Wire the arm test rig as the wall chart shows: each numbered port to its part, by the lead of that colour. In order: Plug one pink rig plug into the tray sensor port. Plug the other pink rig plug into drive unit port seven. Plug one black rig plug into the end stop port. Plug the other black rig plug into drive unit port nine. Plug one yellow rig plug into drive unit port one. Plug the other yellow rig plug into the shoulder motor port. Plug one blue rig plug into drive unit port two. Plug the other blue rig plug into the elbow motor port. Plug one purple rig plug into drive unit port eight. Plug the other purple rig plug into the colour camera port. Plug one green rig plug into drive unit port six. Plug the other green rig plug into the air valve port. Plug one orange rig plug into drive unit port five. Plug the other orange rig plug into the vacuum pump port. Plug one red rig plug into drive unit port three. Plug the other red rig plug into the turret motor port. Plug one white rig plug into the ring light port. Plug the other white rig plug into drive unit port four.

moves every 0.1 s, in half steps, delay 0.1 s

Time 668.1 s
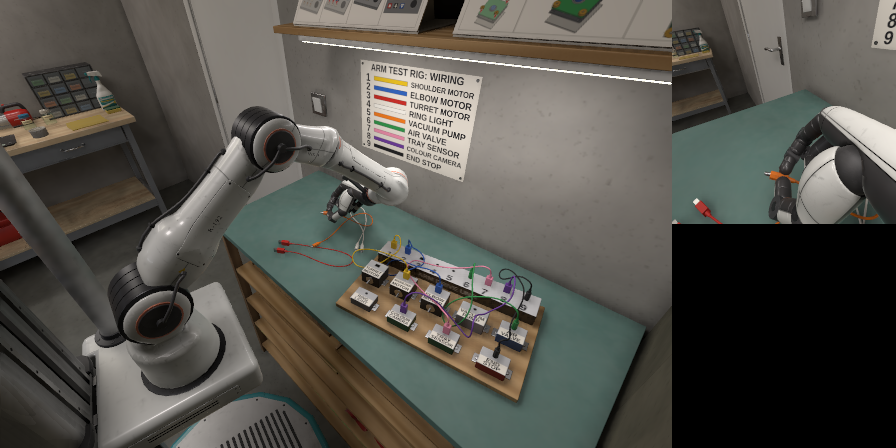C537 R483657478432573500500500600000t524553655i527578657m509564588r486561580l469559572e463554393

R587408489502530517500t502517492i502484491
R587404486502540512500t503519490i504482489
R585406485501546506500t503521489i504480488
R584404483501554502500t504521488i505479487
R580406485500558500500
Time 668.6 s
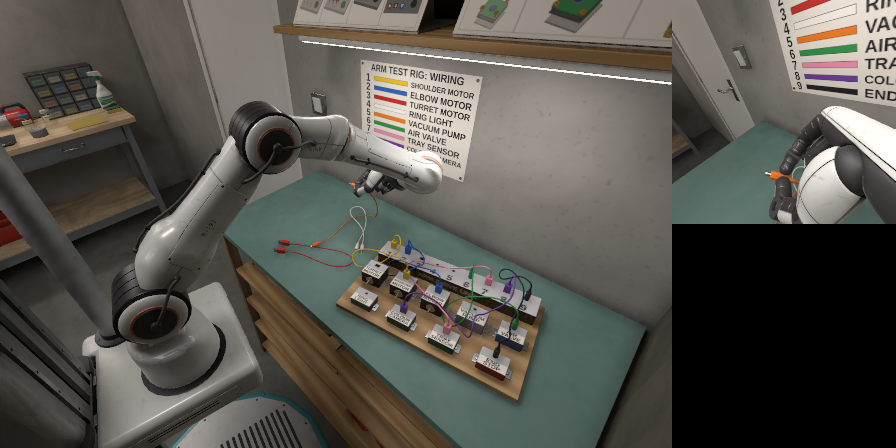C537 R507631477428564527535500594000t524553655i526578657m509564588r486561580l469559572e466549382

R581406483499554498500
R585410481497546495500
R589422472492536488500
R591434462482526482500
R580468450468522474500
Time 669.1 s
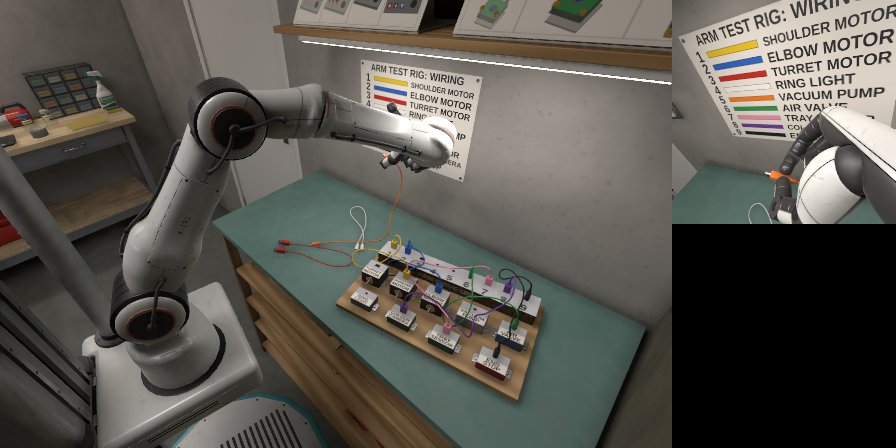C537 R533608472449569551571501570000t524553655i526578657m509564588r486561580l469559572e456536371

R565500439458522468500
R546520440453524466500
R530532446454528468500
R520532456457528473500
R516528465461526477500
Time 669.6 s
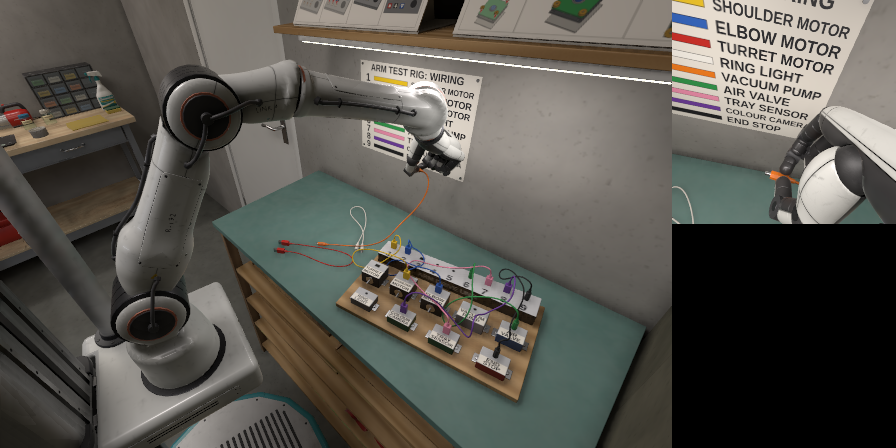C537 R549612456479594528586504551000t524553655i526578657m509564588r486561580l469559572e448531369

R514526470463524481500
R512528471465524484500
R513526473466524486500
R515528472462524488500
R516532469458526488500
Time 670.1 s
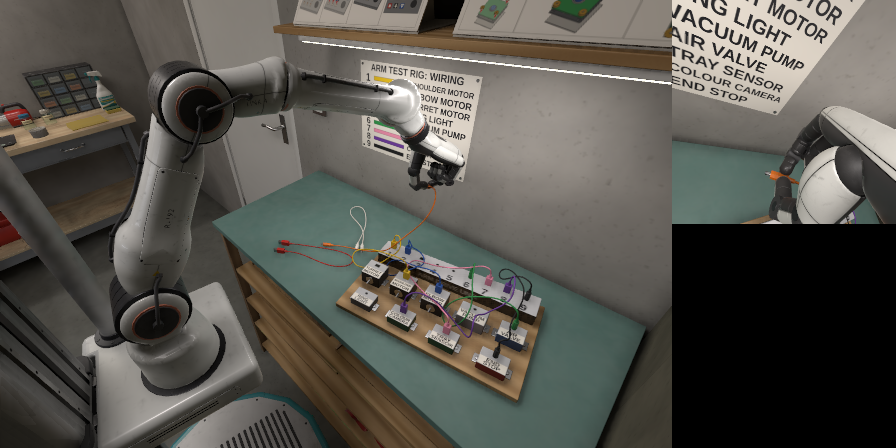C537 R555620446496600501596504527000t524553655i526578657m509564588r486561580l469559572e444530373

R517534468453528488500
R520536469445526490500
R521538471439522491500
R520542469436512490500
R521548462435502491500
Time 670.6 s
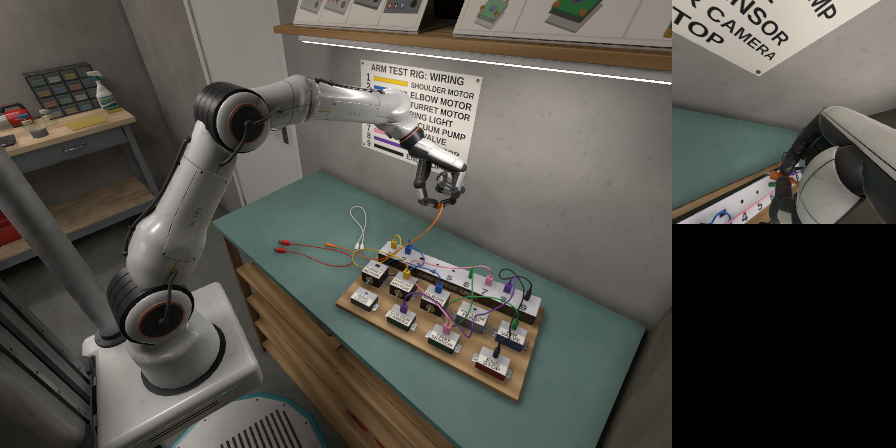C537 R561629436500590457600501502000t524553655i526578657m509564588r486561580l469559572e452541388

R524556451437492492500
R529566442440482493500
R528568441449480493500
R523570445461482493500
R513566460475486495500
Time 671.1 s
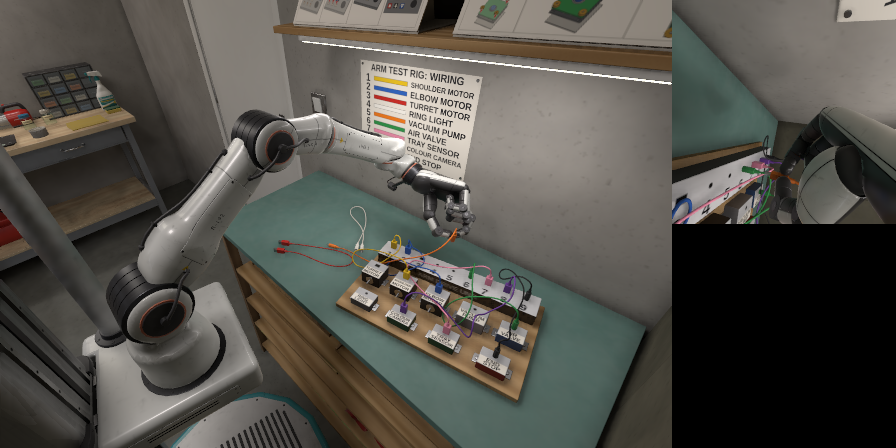C537 R569643420512558419599497512000t524553655i526578657m509564588r486561580l469559572e461557399

R501562477487492498500
R497548490495496498500t503521489i504480487r499500499
R497534495t502516491i503484490m500500499r499501498l500501499
R498518496t502512494i503488493
Rt500510495i498490494r500501499
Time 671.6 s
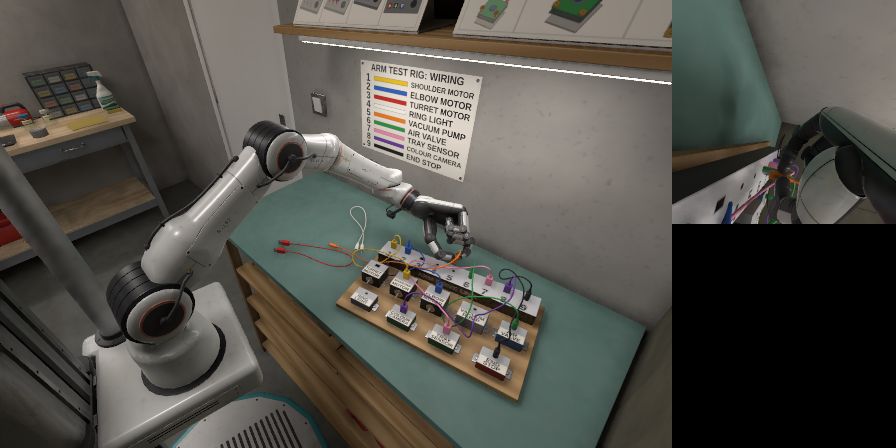C537 R571656415517550415598496518000t524553655i534577657m509564588r485561579l468560571e464564401

Rt502510495m500500501l501499501
Rt503510495
Rr500500501
Rt504509496i502491495
R497500495t503508497i501492496
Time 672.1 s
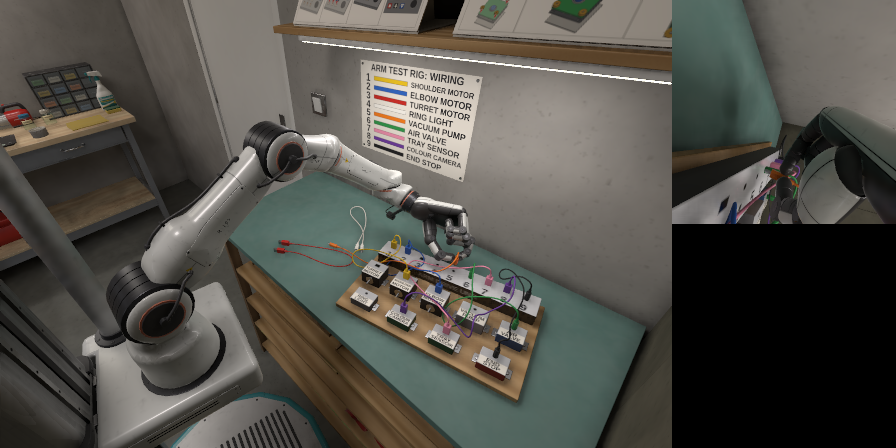C537 R571657415517550415598496518000t523553655i526578657m509564588r486562579l469559572e464564401

R495502491t503507497i501493496
R496502488t502506497i501494496
R496502488499500503500i501494497
R496504488t502505498i501495497
R496504488
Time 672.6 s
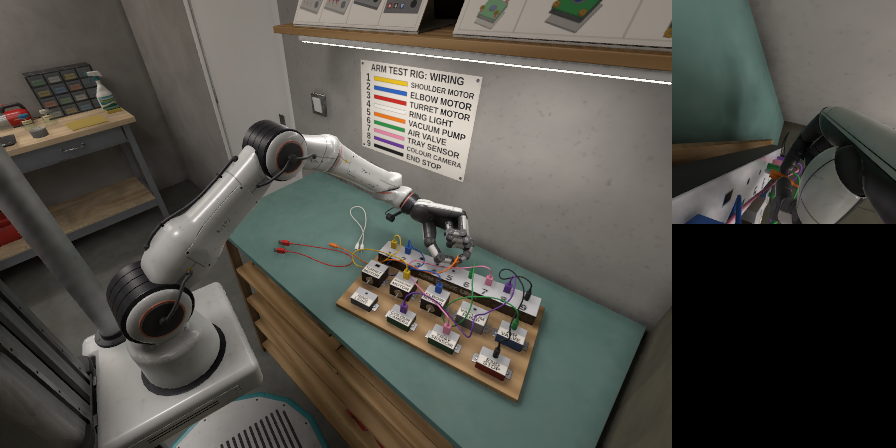C537 R570658413517550415598497518000t523553655i526578657m509564589r486562579l469559572e464563401

R496504493
R498504496t502504498m500500501
R499504498r500499500l501500501
R499504498r500499501
Rm500499501
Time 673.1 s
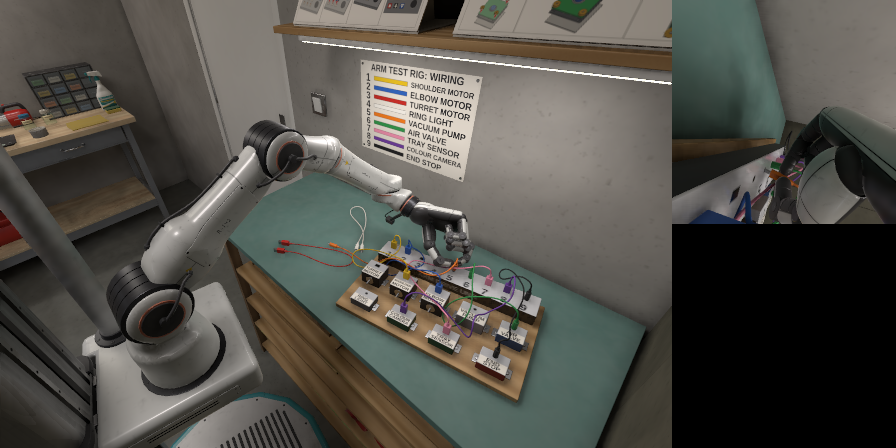C537 R570659412517550415598497518000t524553655i526578657m509564589r486561580l469559572e465563401

R498504501i501496498
R499504503t502505498i501495498
R497502504t501506497i501494497
R497502504t501507497m500501500r500500499
R499502503i501493496m500501499
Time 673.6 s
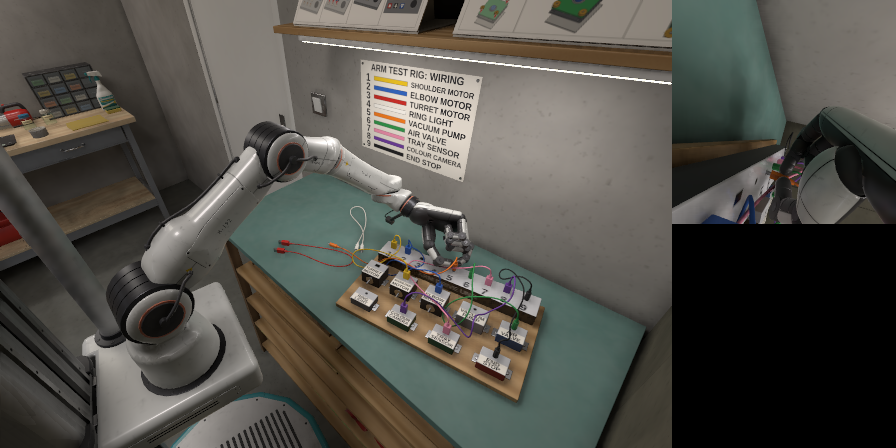C537 R570660413517550415598497518000t523553655i526578657m509563590r486561581l469559573e465564401

R499502503t502508497i502492496l500500499
Rt503509496i502491495r499501499
hold
Rt502509496
Rt502510496i501490495
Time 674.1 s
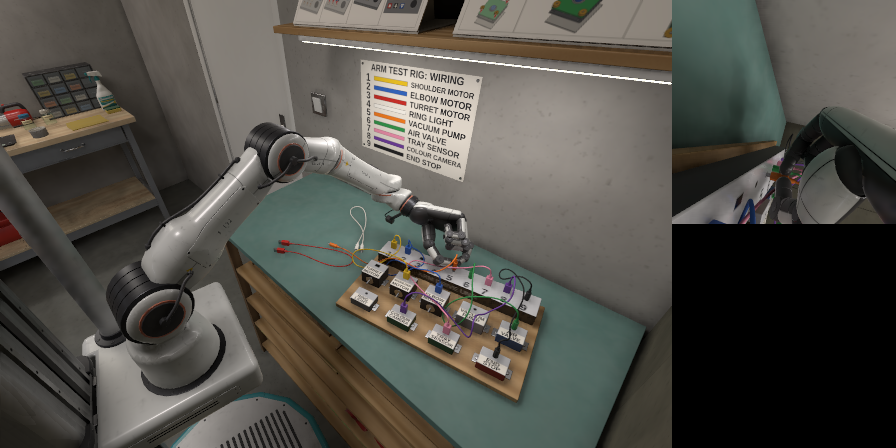C537 R570660414517550415598497518000t523553655i526578657m509564589r485561579l468559572e465565402

Rt503516492i503484491m500499501r500499501l501500501
R497502495t504521489i504479487r500500501
Rt504521488
R494504497t504521488i503478485m500501500r500501499
R492508497m500501499l501500499
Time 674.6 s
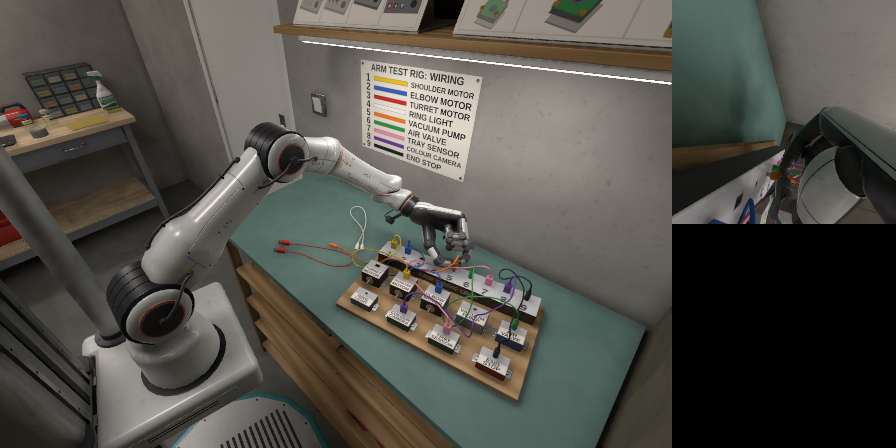C537 R570660414517550415598497518000t523554655i527579658m509563590r485561580l469559573e465564401

R494510497
R495510496
R498512496
R497512495
R495512494
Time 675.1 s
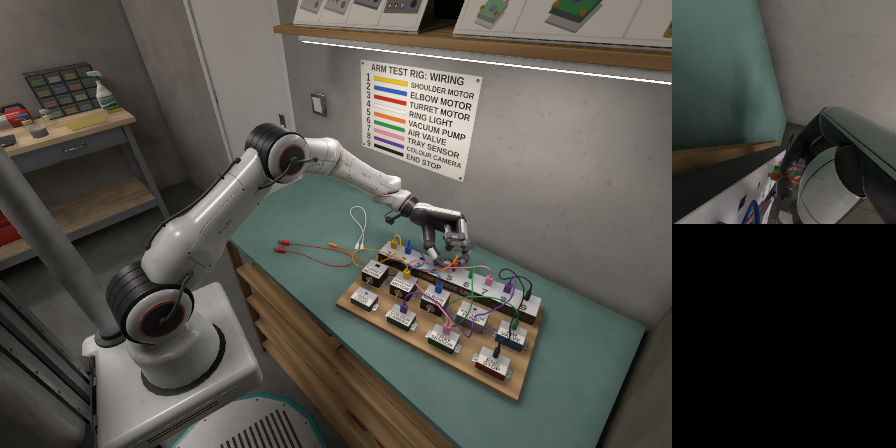C537 R570661414517550415598497518000t522554655i526579658m509564589r486561580l469559572e465565402

R492512493
R492514493
R495514494
R497514495
R497510495
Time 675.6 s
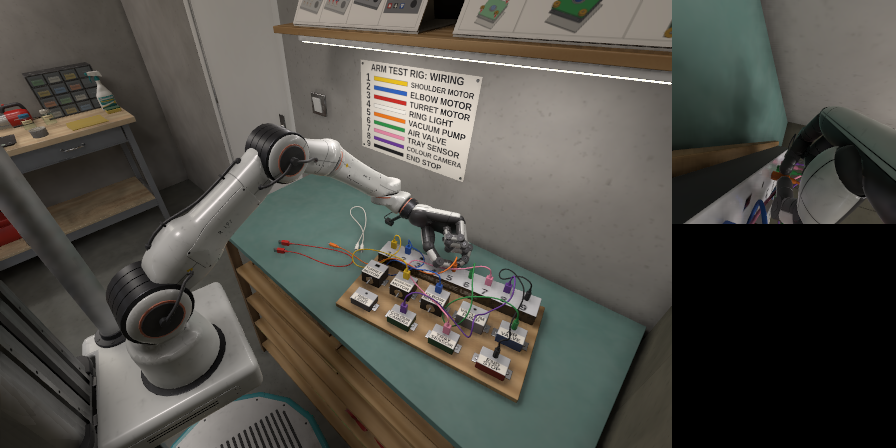C537 R569662414517550415598497518000t522554654i526579658m509564589r486561580l469559572e465565402

hold
R495510494
R493510495
R494512497
hold
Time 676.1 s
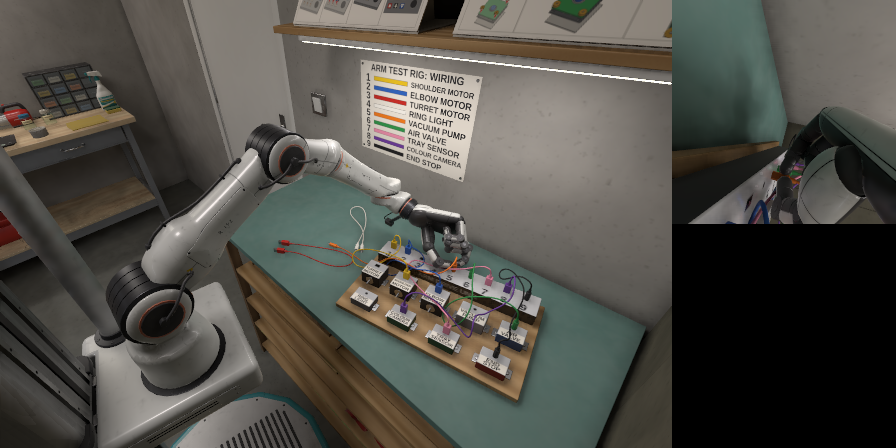C537 R569662414517550415598497518000t522554654i526579658m509564589r486561580l469559572e465565402

R496512497
hold
hold
R498502496t505520489i504479487m500500501l500500501
R500494496t504511494i502489492m500498505r500499502l501499504
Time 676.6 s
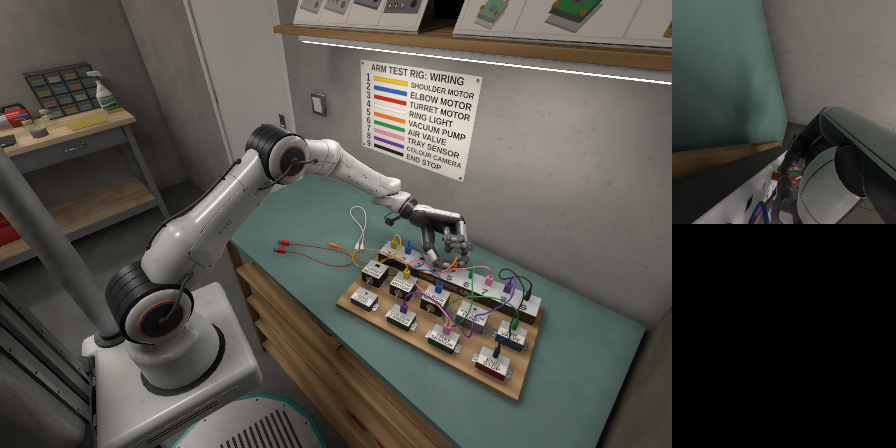C537 R569662414517550415598497518000t522554654i526579658m509564589r486561580l469559572e465566402

R500494496t503498499i500502497m500499508r500498506l501498505
Rt502491501i499509499m500497512r500497508l501498507
R499494498t502490501i499510500m500500505
R498494501t500492501m500498506
R495486512t500498500i499502500m500500503r500500503l500500502
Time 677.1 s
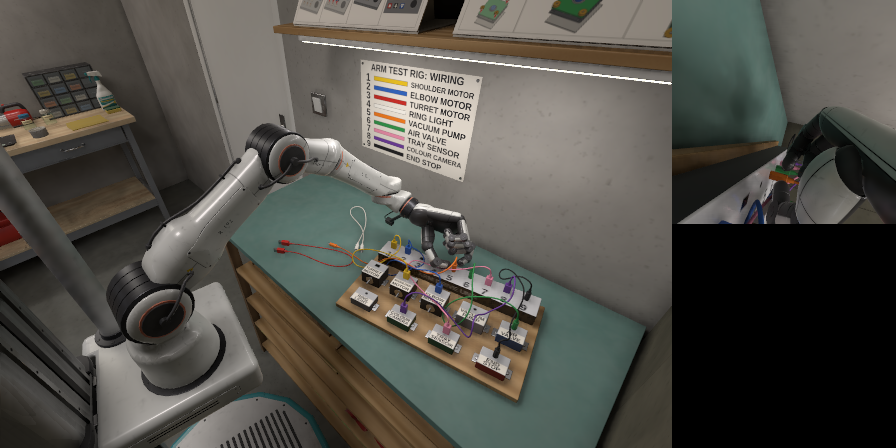C537 R570661414517550415598497518008t525545655i525588656m509562600r486558588l469557580e465565402

R494474523m500500503r500500503l500500502
R493454526m500501503r500500503l500500502
R494436523504500500500r500500503l501500502
R496426513517500502500
R498428501533498508500r500499502l501499502
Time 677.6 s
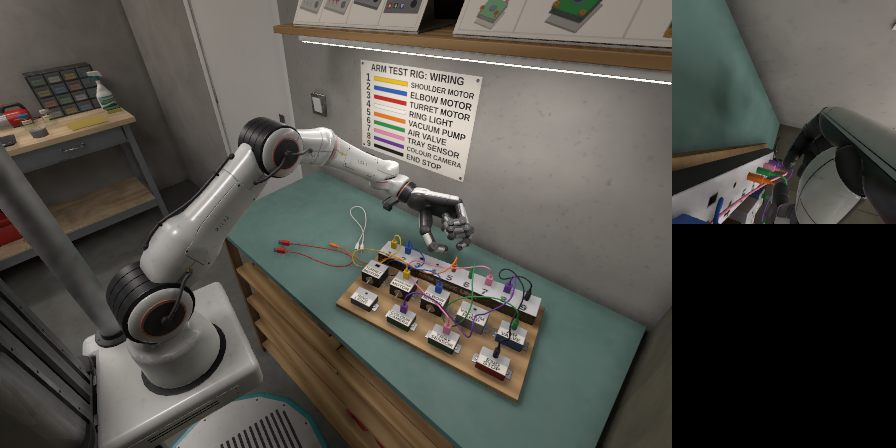C537 R568650420517552416598497518009t525545655i525589657m509561605r486558592l469557583e462562402

R501444493548498511500
R501464488556500512500
R502474486558500513500
R503476485563500512500
R503476485563500512500
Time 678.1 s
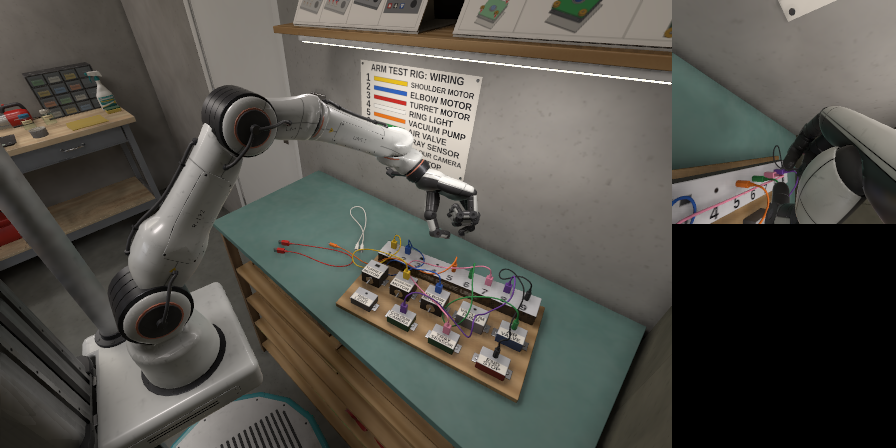C537 R568640420511585449598499519009t525545655i525589657m509561605r486557594l470556584e455543386

R502478486560498512500
R502480487553498511500
R502484487545500508500
R502488490542500507500
R491482496539498509500
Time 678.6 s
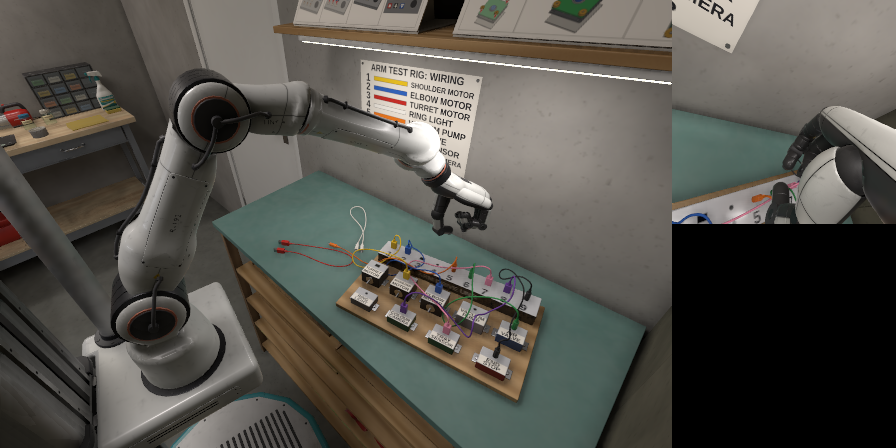C537 R568637420501600493598500520009t525545655i525589657m509561605r486557594l470556584e451533371

R476474501534494509500
R468468508533492508500
R448462520526486507500
R422456536517478507500
R399462548515474508500
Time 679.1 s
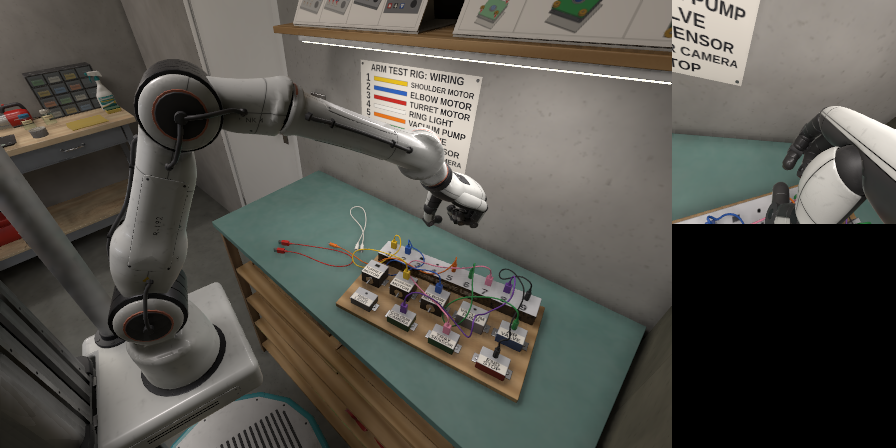C537 R558629424493598519596501529009t525545655i525589657m509561605r486557594l470556584e445528363

R392480552514474509500
R392496552512474510500
R390500553512474510500
R390500553512474510500
R390502553514474509500
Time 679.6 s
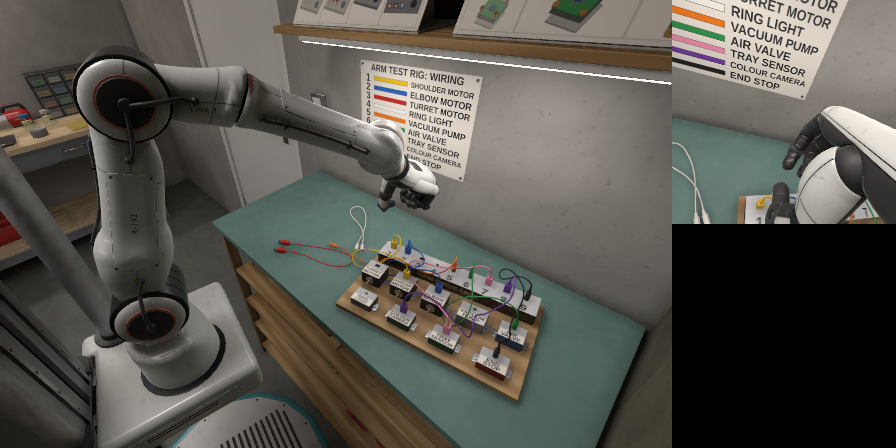C537 R529625439483595527586502551009t525545655i525589657m509561605r486557594l470556584e431522359

R395518550514474509500
R402538546514472509500
R421568539513472511500
R439596530513472511500
R456608523514474509500
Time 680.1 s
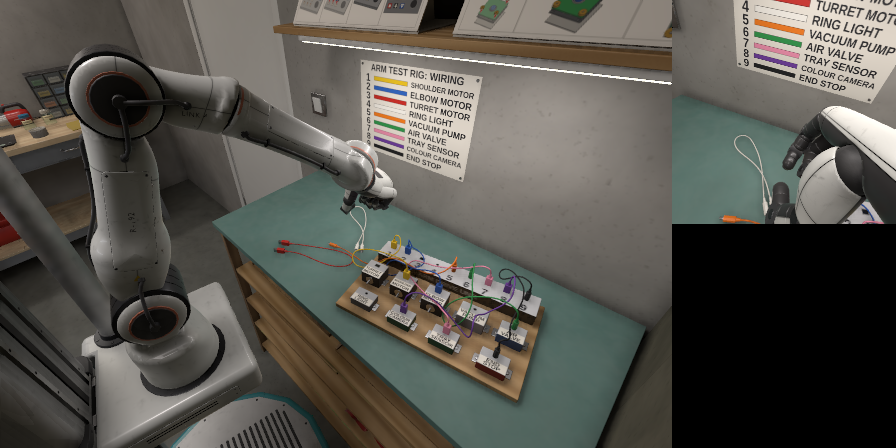C537 R503635452469590530570501571009t525545655i525589657m509561605r486557594l470556584e428522360

R458612519513476507500
R465600516512482505500
R470590511510484506500
R480574506507490505500
R489562501504496503500
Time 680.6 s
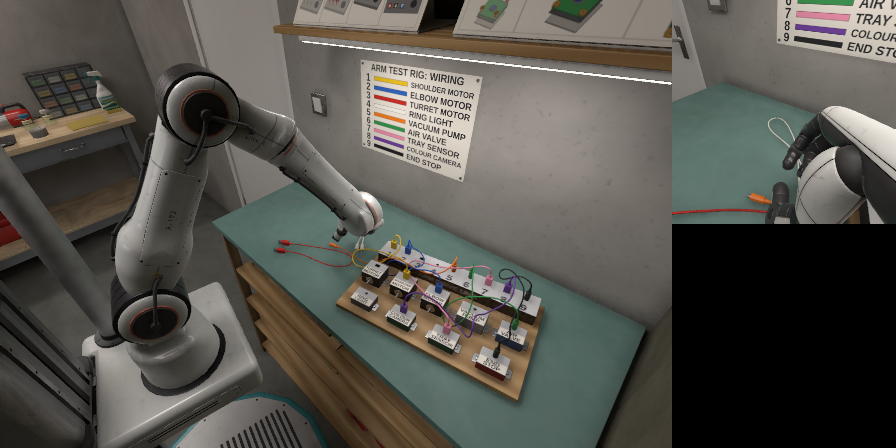C537 R492662457458585530555498584009t525545655i525589657m509561605r486557594l470556584e447531372

R495548498
R496534497502500499500
R497518499
hold
hold
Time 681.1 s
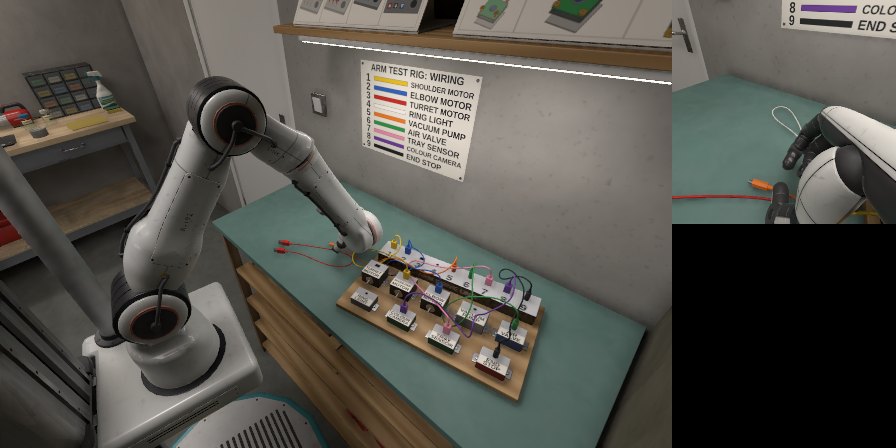C537 R491672457457585531553496584009t525545655i525589657m509561605r486557594l470556584e454537376

R488508502499506498500t500501500i500499500
R474516507497512495500t500502499i500498499
R469522509497514495500t500506497i501494497m500501497r500500497l500500498
R472524510495514496500t500502499i500498499m500501500r500499500l501500500
R480520508496512497500t500505498i501495498m500500498r500500498l501500498
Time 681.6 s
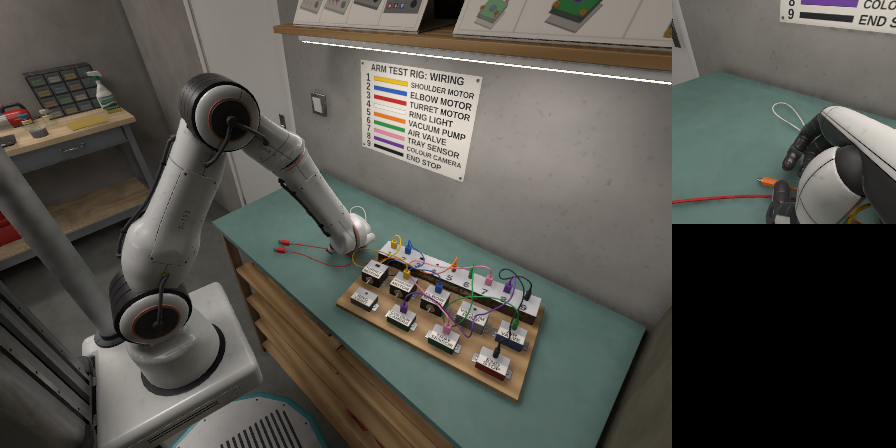C537 R487676459462586533560497580004t525548653i525585655m509562603r486557592l470556583e451536378

R485514506498510496500t500498502i500501502m499500502r500500502l500500501
R496506505501512497500t500501500i500498500m499500500r500501500l500500499
R501500506500514500500t499497502i499502502m500500502r500500502l500500502
R505498509500514500500t500498501
R505500506500510500500r500500501
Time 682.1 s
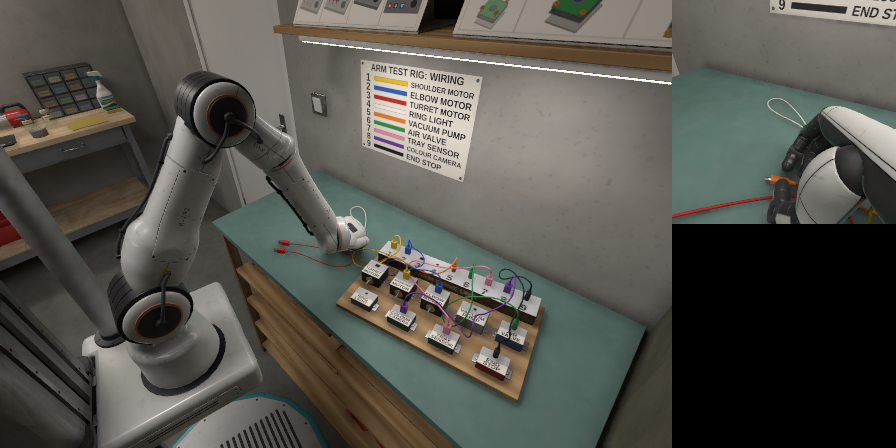C537 R485679462467587536569497572004t524548654i525585656m509561605r486557593l470556584e449536381

R502502504t500499500
R500504500499502498500
R499506498
R498508496
hold
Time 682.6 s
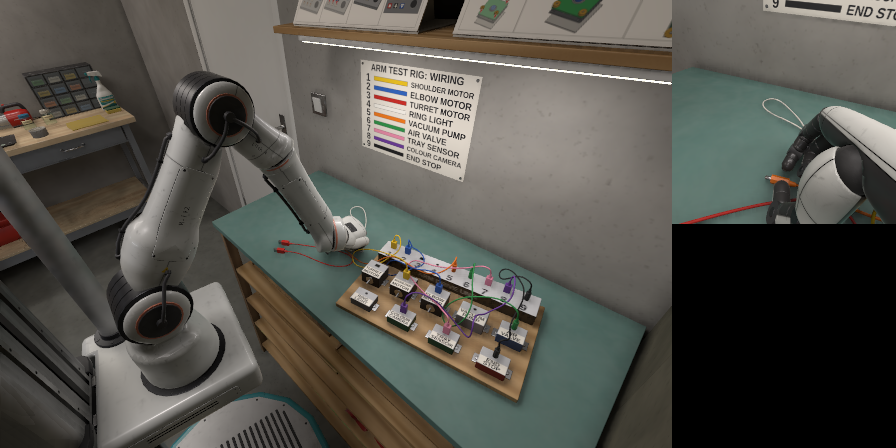C537 R486679463469588537572496569005t524547655i525586657m509561605r486557594l470556585e448536382

hold
hold
hold
hold
hold
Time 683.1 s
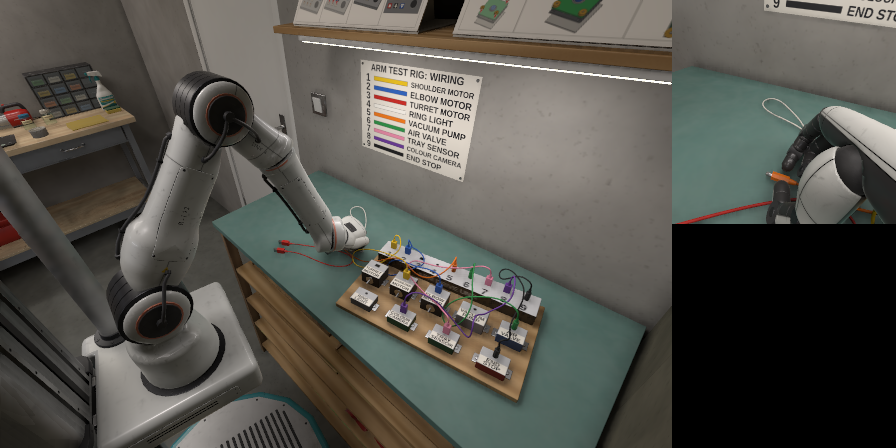C537 R486680463470588537572496569005t524547654i525586657m509561605r486557594l470556585e448536382

hold
Rr500501500
hold
hold
hold
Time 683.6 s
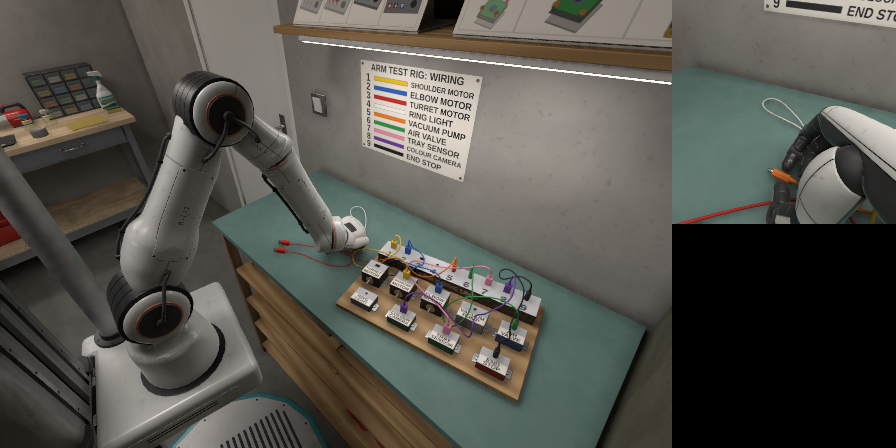C537 R486680463470588537572496569005t524547654i525586657m509561605r486557594l470556585e448536382

hold
hold
hold
Rt500503500i501496500
R498504496t500505500i501495500
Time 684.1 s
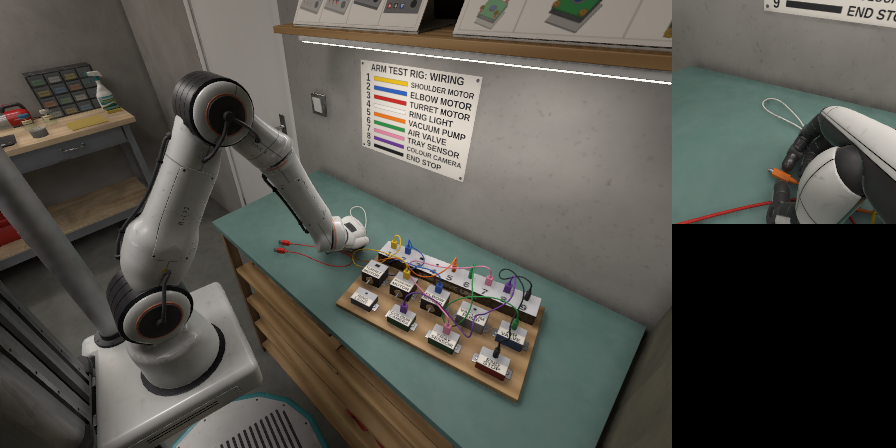C537 R486680463470588537572496569005t524547654i525586657m509561605r486557594l470556585e448536382

Ri501495500
Rt500504500i500495500
Rt500503500i500495500
Rt500503500i501495500
Rt500503498i501495497l500500499
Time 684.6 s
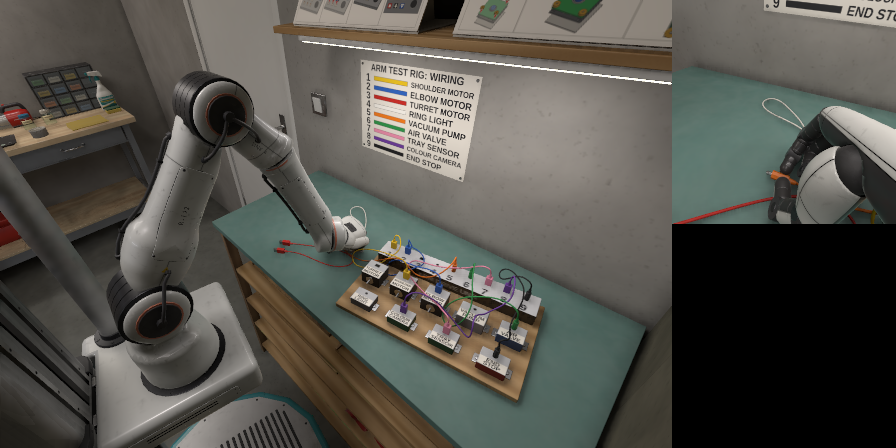C537 R486679463470588537572496569000t525552655i526579658m509561605r486557594l470556585e448536382

R498502496t500504498i501495497m500500498r500500498l500500498
R499496498i500495497m500500497r500500497l501500497
R503488496t501505498i501495498m500500496r500500496
R505478497i501494497m500500496l501501497
R508472498t501506497m500500496r500501497l500501497
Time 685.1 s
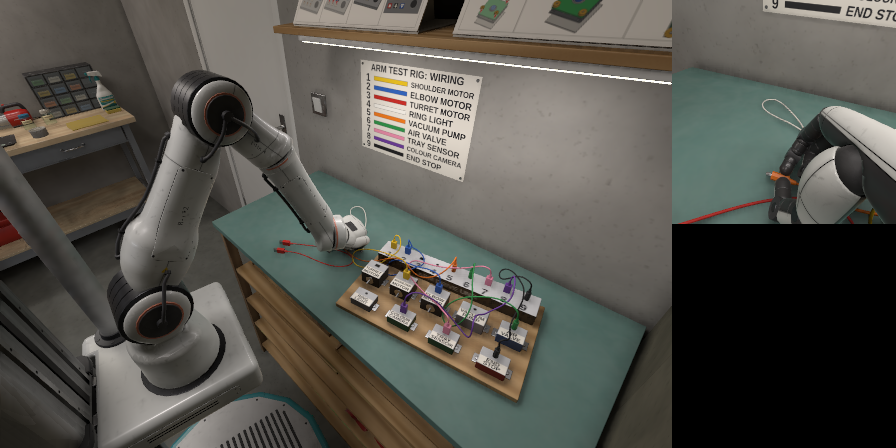C537 R487678463469588537572497569000t524552655i526578657m509562602r486557590l470556582e448535381

R508468498t501507497i501493497m500500496r500501496l500501497
R505470497i501493496m500500496r500501496l500501497
R504482498t501508497i501492496m500500496r500501496l500501497
Rt501509496m500500496r500501496l500501497
R499498498i502491495m500501496l500501497
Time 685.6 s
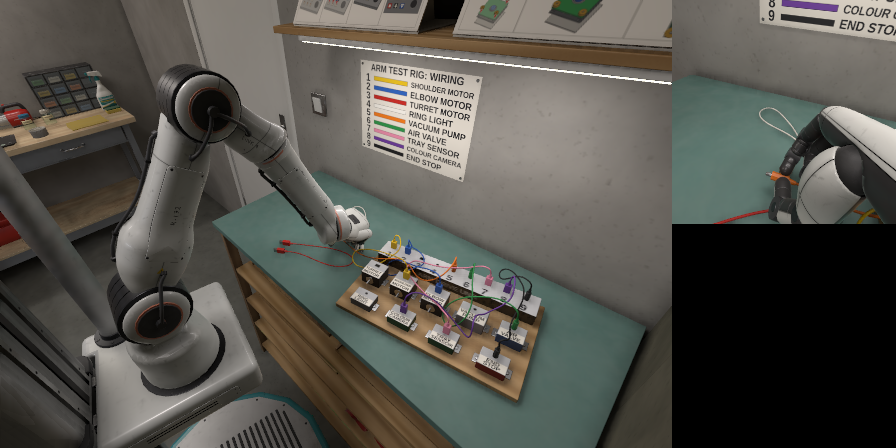C537 R488672463469588537572497569000t524552655i526578657m509562595r486559585l469558577e445532378

Rt501510495r499501497l500501497
Ri502490494m500501497r499501497
hold
R497500499503502501500t501508496i501492496m500501498r500502498l501500499
R496506500503506501500t501506497i501494497
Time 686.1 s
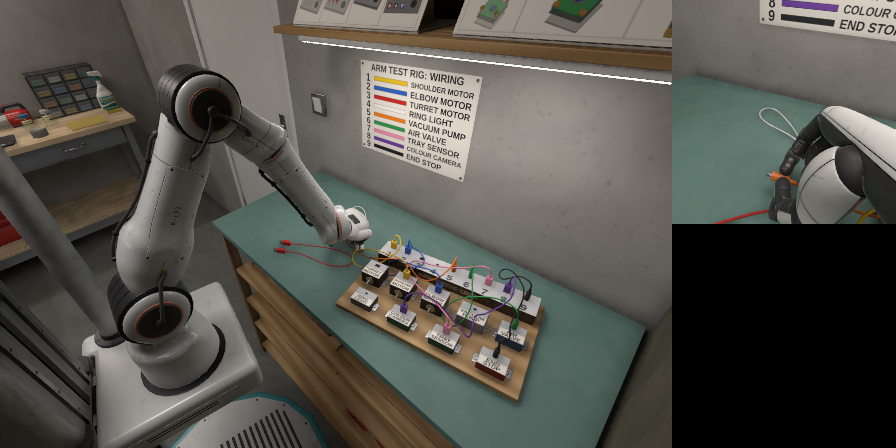C537 R488672463469587537572497569000t524552655i526578657m510563590r485560581l469559573e445532378

R491512500501512502500t501505498i501495498m500501499
R486518503501520502500t501504498i501496498
R486518503503522501500m500500501r500500501
R488516502503520501500l500500501
R491514500503516501500t500503498i500497498m500499502r500499501
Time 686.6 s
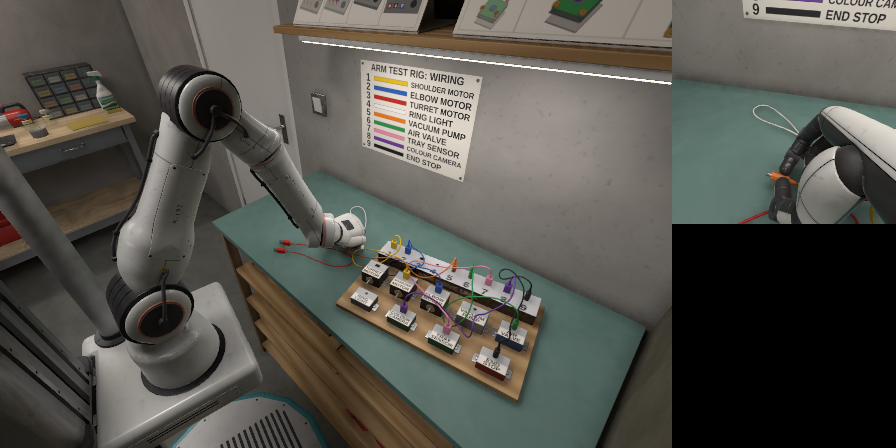C537 R486676464473586543582497558000t524552655i526578657m510564590r486561580l469559573e444533381

R493510499500510500500t500503499m500499503r500499502l501499503
R495508498500506500500m500499504r500499503
R497508499m500499504r500499503l501499503
R499510498r500499502
R499508498
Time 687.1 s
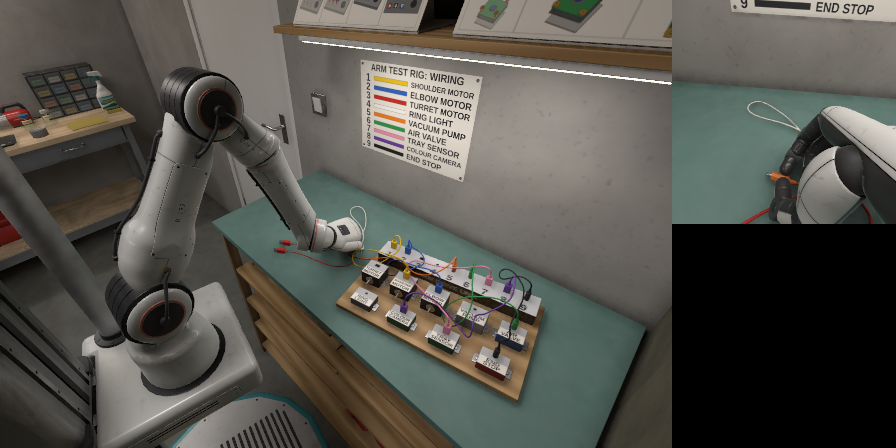C537 R485679465476586546586497552000t524552655i526578657m510562595r486559584l469558576e444534384

R499506498
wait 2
Rt501507497i501494497m499500502r500500501l501499501
R498504496t501513494i502488494m499500501
Rt503520490i504481489m500501499r500500499l501500499
R499502498t503522489i505479488m500501496r499501496l500501497
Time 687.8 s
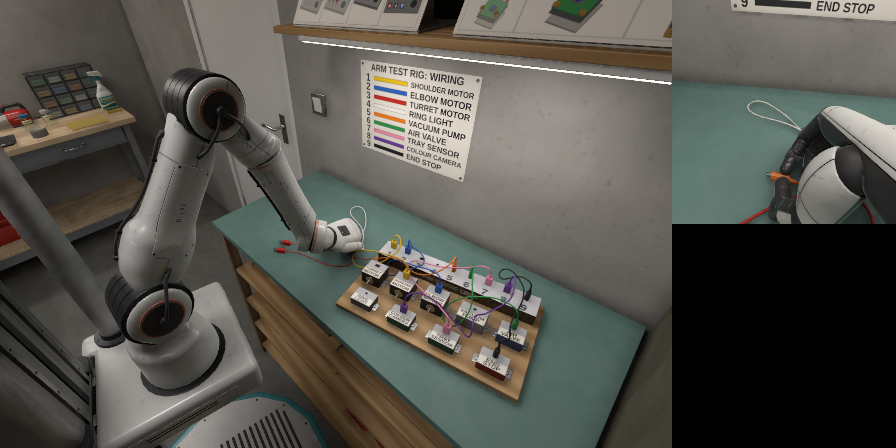C537 R485680465476586546586497552000t525552654i526578657m509562596r486559586l470557578e444535384

R501496497m500500496
R504486498m500501496r500501496l500501497
R506468499t503521489i504481488m500501497r500501497l500501498
R513450500500498500500t502516492i503485491m500501497r500501497l500501497
R522436500500492500500t501512494i502489493m500501497r499501497l500501498
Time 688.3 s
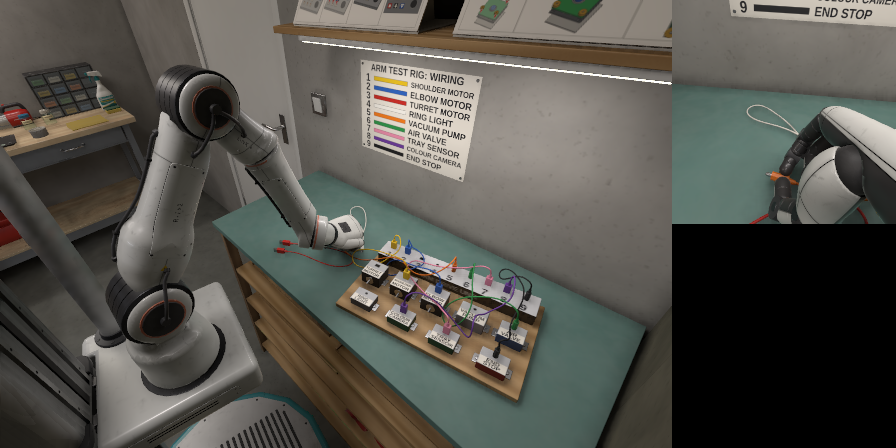C537 R486675465476586546586497552000t524553655i526577657m509564590r486560580l469559573e442533382

R531428500501488502500t502513493i503487492r499502498l500501499
R538428499499486503500t502516492i503485491r500501500
R539432498499486503500t503518490i504483489m500500501
R540434495500486504500t503520489i504481488
R545426492500488504500t503522488i504479487
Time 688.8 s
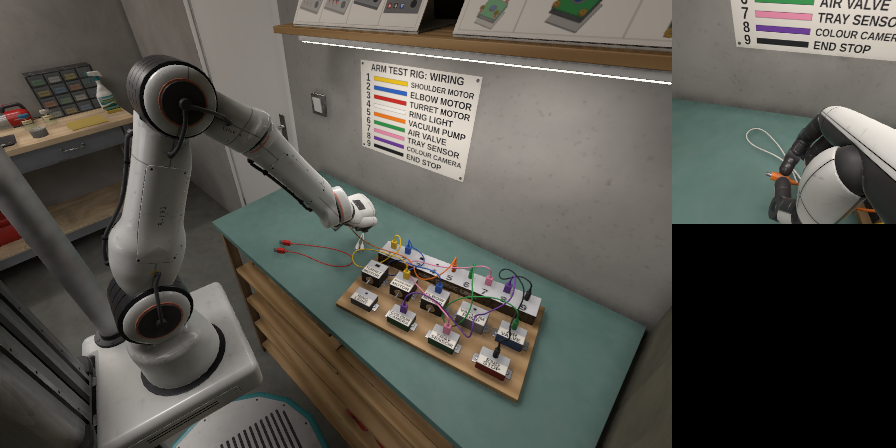C537 R495657465470585542579498561000t524553655i526577657m509564588r486561579l468560572e438528373

R557418488499492503500
R566410484499496503500i504479486
R575406475498506505500
R578414464496516509500t503520489i503481487
R580420459494528514500t503522488i503479486
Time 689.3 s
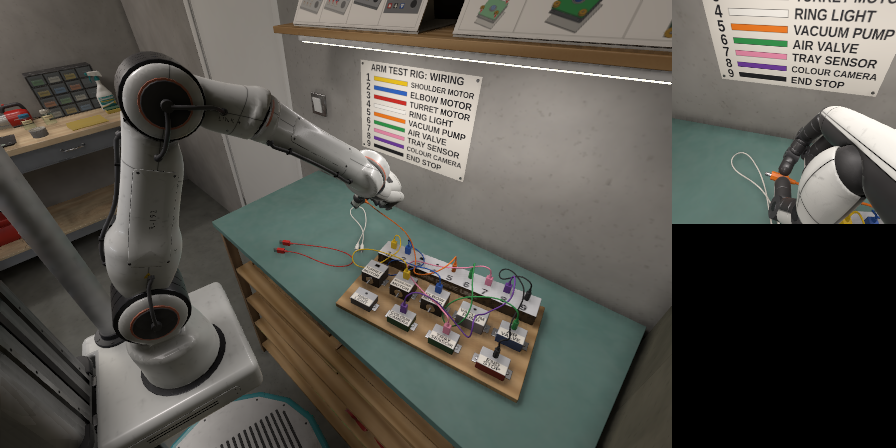C537 R513634461466585541579502561000t524553655i527577658m509564589r486561579l468560572e437526366

R576434456490536519500i504479486
R568446458488540524500
R559458462488542529500
R560464455489546531500
R562468445490550528500
